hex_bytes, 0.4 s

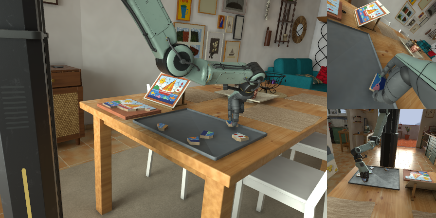R 332 330 1036, 1 100 0, 3 0 100, 31, tips 20 21 149, 20 90 150, 8 54 76, -13 51 67. Base. Camera 371, 1 27 96, 100 -5 0

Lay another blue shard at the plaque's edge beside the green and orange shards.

7F87FF789800800800DBD800800800800800800800800800800800800800800800
